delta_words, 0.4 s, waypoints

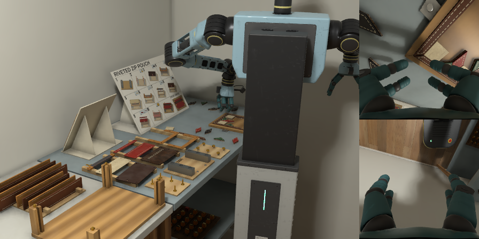R 695 544 1754, 0 100 0, -96 0 27, 112, tips 19 -66 131, 19 66 131, -19 66 131, -19 -66 131. L 211 710 1987, -10 99 -1, 12 0 -99, 34, tips 19 25 109, 19 -26 110, -19 -25 109, -19 25 109. Base. Camera 739, 0 35 94, 100 0 0

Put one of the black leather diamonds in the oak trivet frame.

R right 0t500500500i500500500m500500500r500500500 L left 12 away 22 ccw 42 tipleft 1 open 1t500500500i500500500m500500500r500500500 B500500500
